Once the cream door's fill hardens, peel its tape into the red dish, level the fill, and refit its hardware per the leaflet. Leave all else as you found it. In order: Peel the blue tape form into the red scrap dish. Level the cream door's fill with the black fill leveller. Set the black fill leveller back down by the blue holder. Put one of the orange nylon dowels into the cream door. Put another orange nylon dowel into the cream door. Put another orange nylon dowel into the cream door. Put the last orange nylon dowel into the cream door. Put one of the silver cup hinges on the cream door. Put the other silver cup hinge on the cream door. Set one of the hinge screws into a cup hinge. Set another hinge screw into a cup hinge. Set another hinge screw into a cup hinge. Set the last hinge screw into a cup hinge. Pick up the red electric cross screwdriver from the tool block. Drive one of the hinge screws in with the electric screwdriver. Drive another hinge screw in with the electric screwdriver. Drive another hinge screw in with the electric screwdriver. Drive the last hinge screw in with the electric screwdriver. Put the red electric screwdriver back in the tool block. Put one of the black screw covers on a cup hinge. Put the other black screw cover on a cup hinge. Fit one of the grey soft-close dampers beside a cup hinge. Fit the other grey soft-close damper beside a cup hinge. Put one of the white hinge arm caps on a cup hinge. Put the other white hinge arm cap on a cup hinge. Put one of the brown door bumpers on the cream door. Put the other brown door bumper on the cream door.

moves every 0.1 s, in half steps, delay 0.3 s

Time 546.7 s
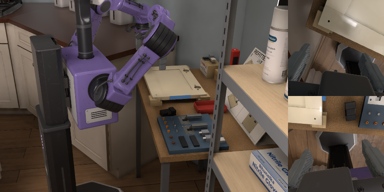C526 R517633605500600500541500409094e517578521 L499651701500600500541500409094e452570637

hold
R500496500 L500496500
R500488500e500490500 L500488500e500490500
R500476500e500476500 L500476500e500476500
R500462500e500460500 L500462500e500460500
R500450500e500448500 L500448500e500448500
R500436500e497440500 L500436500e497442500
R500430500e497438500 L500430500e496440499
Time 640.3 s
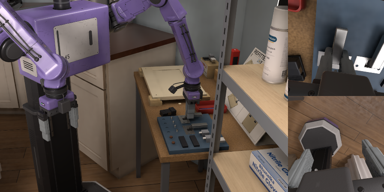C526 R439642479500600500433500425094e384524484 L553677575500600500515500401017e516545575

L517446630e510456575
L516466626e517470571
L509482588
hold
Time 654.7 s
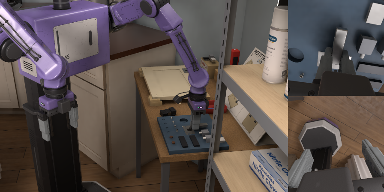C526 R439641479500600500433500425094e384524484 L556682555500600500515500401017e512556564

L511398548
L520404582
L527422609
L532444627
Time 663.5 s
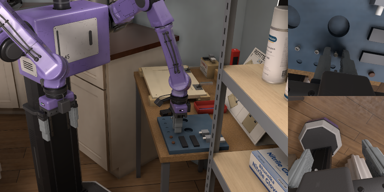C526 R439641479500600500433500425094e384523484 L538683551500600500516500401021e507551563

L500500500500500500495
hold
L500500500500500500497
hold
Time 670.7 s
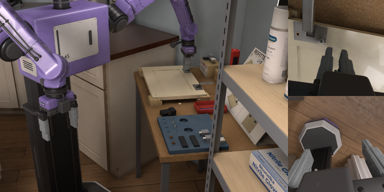C526 R439641479500600500433500425094e384523484 L560669685501600500516500401015e526546645

L470500352499500501503
L471500350
L471500353
L473500352
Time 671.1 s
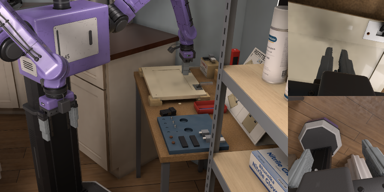C526 R439641479500600500433500425094e384523484 L555669662500600500516500401015e525539634

L471500353
L470500352
L470500352
L470500352
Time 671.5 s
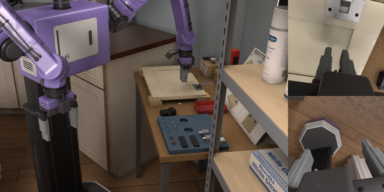C526 R439641479500600500433500425094e384523484 L551668640500600500516500401018e525535621

L473500352
L473500352
L473500352e461502388
L471500350
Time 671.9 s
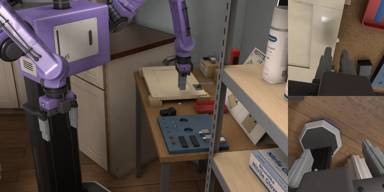C526 R439641479500600500433500425094e384523484 L547669617500600501516500401018e522534606

L471500350
L471500350
L473500352499502501503
L473504354
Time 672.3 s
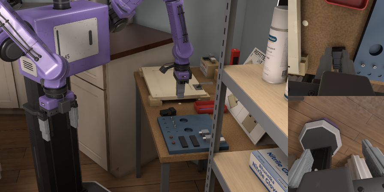C526 R439641479500600500433500425094e384523484 L543669595500600501516501401018e515534589

L474510361
L477524387
L486534418
L490532453
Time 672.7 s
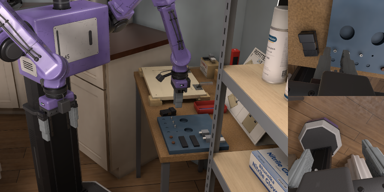C526 R439641479500600500433500425094e384523484 L539669573500600501515501401021e505537573

L497520477
hold
hold
hold
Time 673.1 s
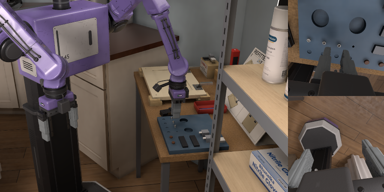C526 R439642479500600500433500425094e384523484 L536673560499600501515501401021e503542567

L501518499
L501536499499498499500
L501550499
L501552499
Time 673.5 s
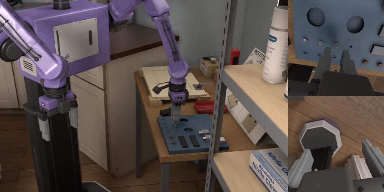C526 R439641479500600500433500425094e384523484 L536674559499600500515500401021e503542567

L500540500
L500528500
hold
hold
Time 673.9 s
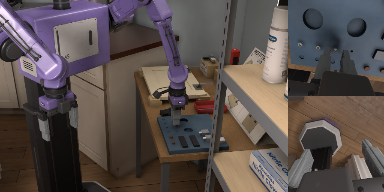C526 R439641479500600500433500425094e384523484 L536681559500600500516500401021e508548566

hold
L500500500500500500494
hold
L500500500500500500495
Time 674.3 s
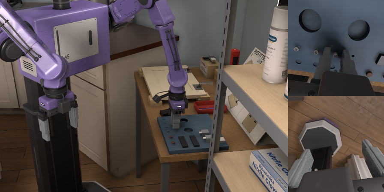C526 R439641479500600500433500425094e384523484 L536683559500600500516500401021e509549566

hold
L500500500500500500497
hold
hold
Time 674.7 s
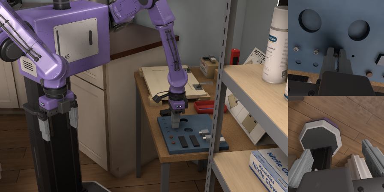C526 R439642479500600500433500425094e384523484 L536683559500600500516500401010e509549566

hold
L500474503500500500497
L501446510
L506420534e462436524
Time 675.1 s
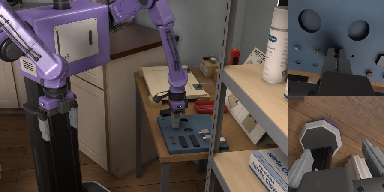C526 R439642479500600500433500425094e384523484 L536683559500600499516500401008e509549566

L510410564e469426543
L513420598e492428562
L519438620e514438579
L520460636e534452590
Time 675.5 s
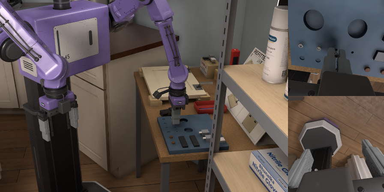C526 R439642479500600500433500425094e384524484 L537676561500600499516499401008e505541569

L522476643
L520486647
L519492648
L519498648
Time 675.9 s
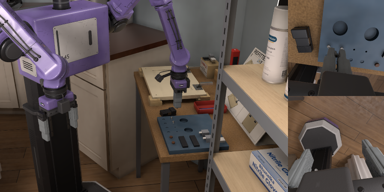C526 R439642479500600500433500425094e384524484 L540666579500600499516499401008e509533582

L519500648
L522502648
L523502650
L523500650
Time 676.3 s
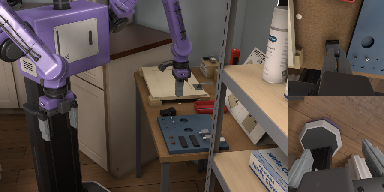C526 R439642479500600500433500425094e383524484 L543665601500600499516499401008e516530599

L522500651
L522500651503500500500
L522502651
L522500651
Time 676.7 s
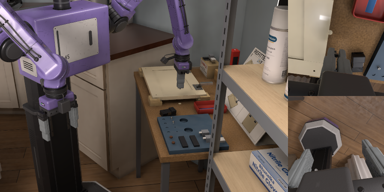C526 R439642479500600500433500425094e383524484 L547665623500600498516499401008e520531615

L522500651
L522500651
L520500650e509532571
L520500650
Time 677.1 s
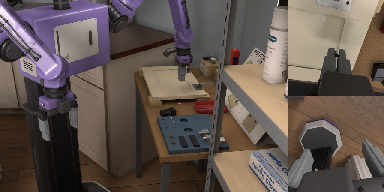C526 R439642479500600500433500425094e383524484 L550665646500600499516499401008e522534628

L522500648
L522500648
L522500648e513552558
L522500648e514560557
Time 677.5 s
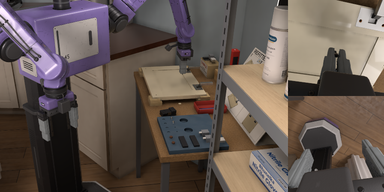C526 R439641479500600500433500425094e384524484 L553665668500600499516499401008e523539639

L520502647e517568551
L520512641e516580555
L519524631
L514540596
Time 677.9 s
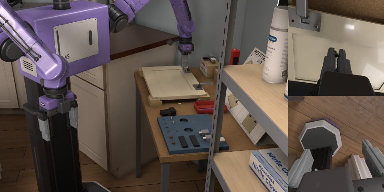C526 R439641479500600500433500425094e384524484 L557665691500600499516499401008e525547649

L509550557
L503544525
hold
hold
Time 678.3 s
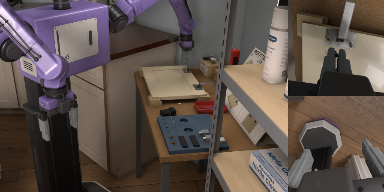C526 R439641479500600500433500425094e383524484 L560669709499600499516499401008e526560657

hold
hold
hold
L500504500
